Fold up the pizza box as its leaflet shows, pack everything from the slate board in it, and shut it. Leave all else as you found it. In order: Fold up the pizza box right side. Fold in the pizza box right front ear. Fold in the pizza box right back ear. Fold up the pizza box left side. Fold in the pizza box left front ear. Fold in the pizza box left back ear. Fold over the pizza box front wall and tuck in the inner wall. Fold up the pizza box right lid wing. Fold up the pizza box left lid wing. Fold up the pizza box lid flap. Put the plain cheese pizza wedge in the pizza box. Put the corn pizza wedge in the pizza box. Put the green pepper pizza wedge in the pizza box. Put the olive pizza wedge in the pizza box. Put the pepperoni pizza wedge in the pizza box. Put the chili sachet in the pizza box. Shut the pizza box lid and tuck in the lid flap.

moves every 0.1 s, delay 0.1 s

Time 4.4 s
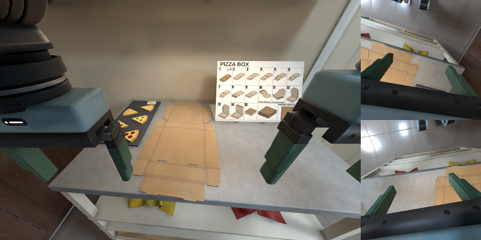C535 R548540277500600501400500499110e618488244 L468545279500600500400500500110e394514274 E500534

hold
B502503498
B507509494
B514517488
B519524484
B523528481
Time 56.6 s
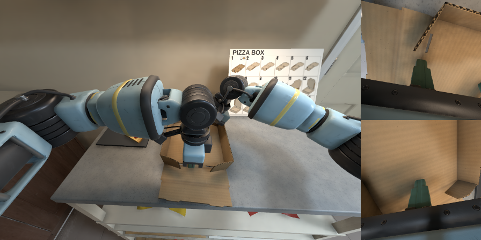C539 R521591346457590505410457507000e599552290 L511589305500600500508500600000e435541301 E503539

hold
L499487488
L498476473
L497479460
L495490452
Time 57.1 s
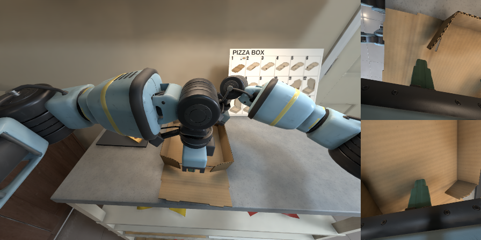C539 R521591346457590505410457507000e599552290 L511583297500600501508499600000e434538301 E503539

L495494448499500500500e504490499
L495495450
L497497469
L499500490
L500501500
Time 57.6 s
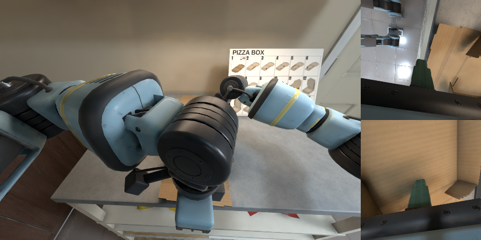C539 R521591346457590505410457507000e599552290 L509580275500600501508499600000e436533301 E503539

hold
L500503501
L500516501
L500530502
L500530502
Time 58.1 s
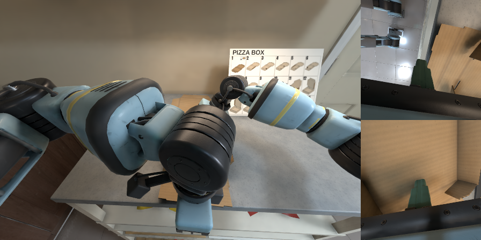C539 R521591346457590505410457507000e599552290 L509584275500600500508500600000e436535301 E503539

L500521501
L500511500
hold
hold
hold
L500502501
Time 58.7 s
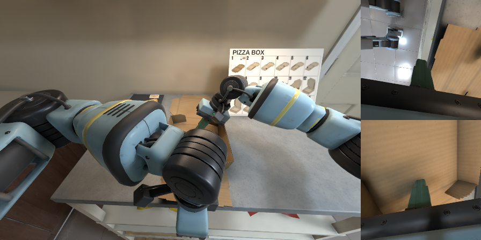C539 R521591346457590505410457507000e599552290 L509592275500600500508500600000e436541301 E503539

L500504501
L500504501
hold
hold
hold
L500503501
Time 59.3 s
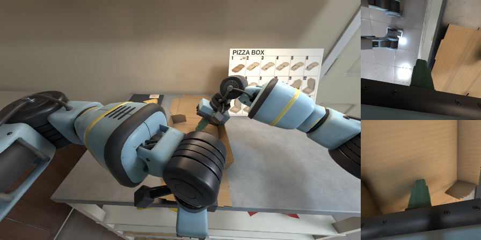C539 R521591346457590505410457507000e599552290 L509593276500600500508500600000e436542301 E503539

L500505501
hold
hold
hold
L501500505
L501501508
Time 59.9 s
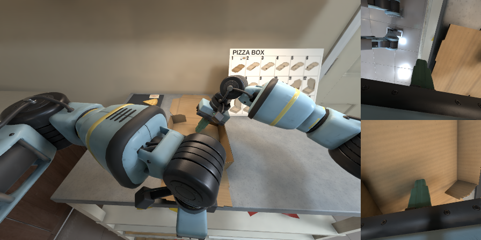C539 R521591346457590505410457507000e599552290 L509595276500600500508500600000e436542301 E503539

L501501509
L501500509
L501501510
hold
hold
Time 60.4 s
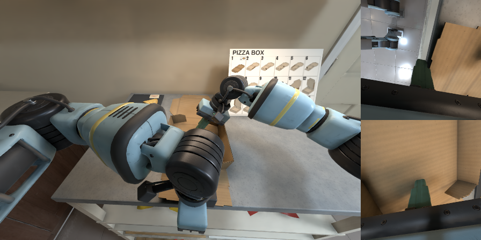C539 R521591346457590505410457507000e599552290 L509595278500600499509501600000e436543302 E503539

L500497508
L500494506
L500488506
L501481507
L501478509e498482499
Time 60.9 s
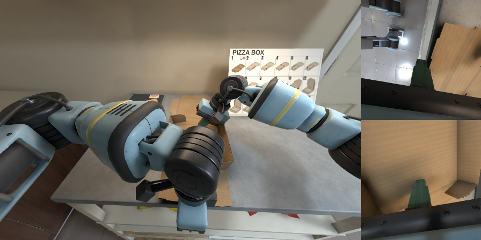C539 R521591346457590505410457507000e599552290 L509592277500600499508501600000e436542301 E503539

L501476512
L501478511
L501479514
L501480516
L502482519
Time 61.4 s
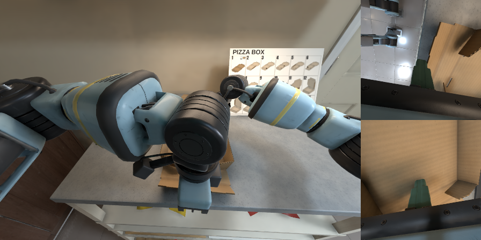C539 R521591346457590505410457507000e599551290 L509580282500600500508500600000e435535301 E503539

L502484522
L502486525
L502490527
L502495528
L502500527
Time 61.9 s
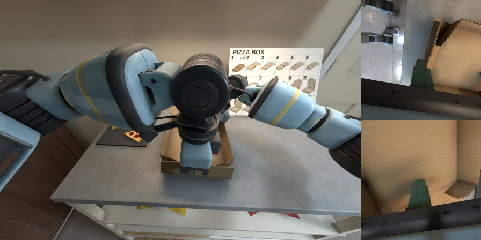C539 R521591346457590505410457507000e599551290 L510572294500600500509500600000e434531300 E503539

L502502525501499500536
L501500517506499500500
L500497508511500499540
L500501504515500498540e497487497
L500508505517500498537e497492498
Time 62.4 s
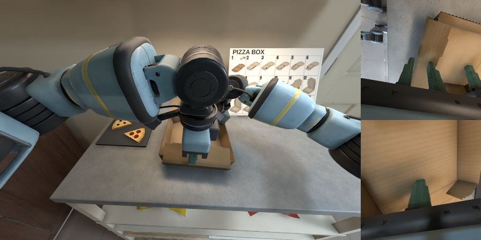C539 R521591346457590505410457507000e599551290 L511571302501600510508490599035e435530300 E503539

L500514506516500499500e498496499
L500516507514500499500e501501500
L501515508510500499494e500504501
L501513510505500500482e501504501
L501511512499500500500
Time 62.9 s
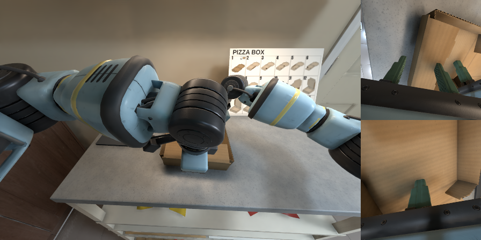C539 R521591346457590505410457507000e599552290 L511577305503593536507464593053e434529299 E503539

L501511513493500501496
L500514509490500501500
L500515504491500501500
L500505502498500501503
L500496503504500500505
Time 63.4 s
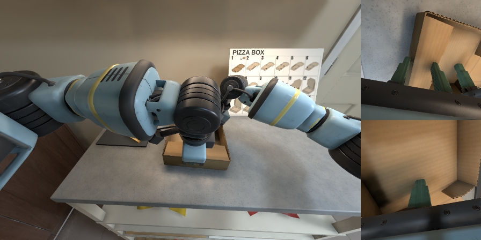C539 R521591346457590505410457507000e599552290 L512580310503596528508472596045e433532300 E503539

L500493503506500499500
L500495501504500500496
L500504501496500501500
L500512500487500501495
L500517500482500501500
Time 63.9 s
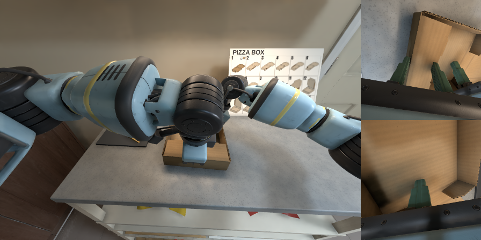C539 R521591346457590505410457507000e599552290 L512578310502595530508469595044e434530300 E503539

L500517499481500502493
L500516498483500502500
L500518499485500501494
L500518497491500501500
L499519497496499501493
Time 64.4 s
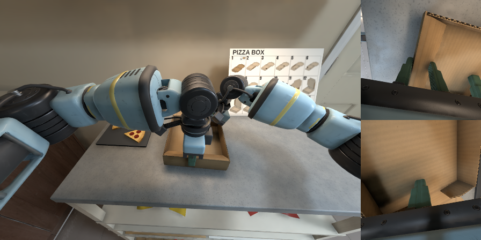C539 R521591346457590505410457507000e599552290 L511585309501600502508498600034e435538301 E503539

L500513497499500500496
L500508498499500500490
L500503496499500500500
L500501494499500500490e500497500
L500501493498500500490
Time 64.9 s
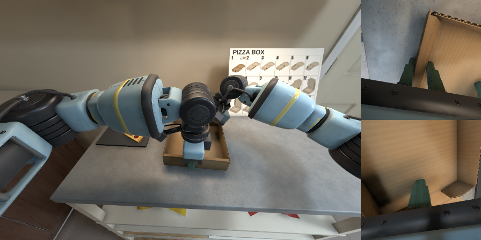C539 R521591346457590505410457507000e599551290 L511589308500600502508498600024e435541301 E503539

L500500493498500500490
L500501494498500500490
L500501495497500500490
L500501496497500500491
L500502497497500500492
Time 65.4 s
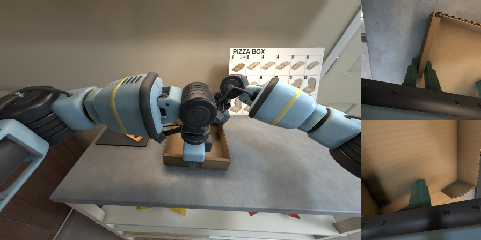C539 R521590345457590504410457507000e599551290 L511588306500600502508498600014e434539301 E503539

L500502498498500500493
L500501500498500500523
L500500503
L501501505
L501504503
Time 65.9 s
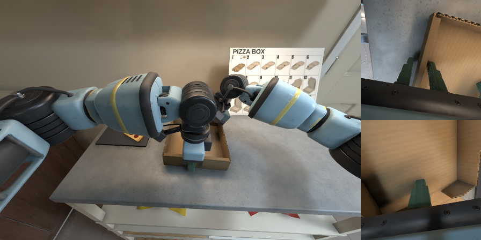C539 R521590345457590504410457507000e599551290 L511588306500600500508500600034e434539301 E503539

hold
L500503501
L500501501500500500466
L500501501
hold
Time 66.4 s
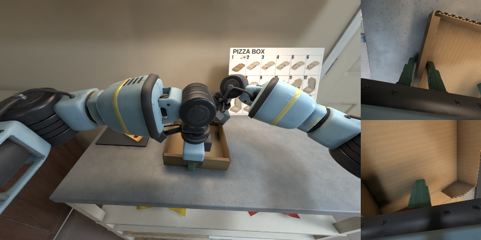C539 R521590345457590504410457507000e599551290 L511589306500600500508500600020e435540301 E503539

hold
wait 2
L500500503
L500499498
L499497493
L499497492
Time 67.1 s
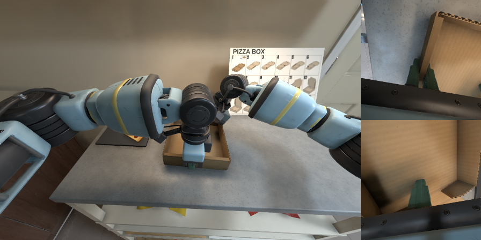C539 R521590346457590505410457507000e599551290 L511589306500600500509500600009e434540301 E503539

L500497493
hold
hold
L500499498
L500500500
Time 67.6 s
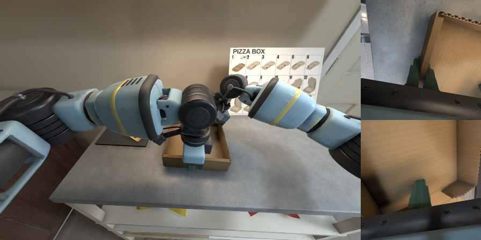C540 R520590344457590503410457507000e599551289 L511589304500600500508500600009e434540301 E503539

hold
hold
R502502503
R505491502500501498500
R518477496500501497500
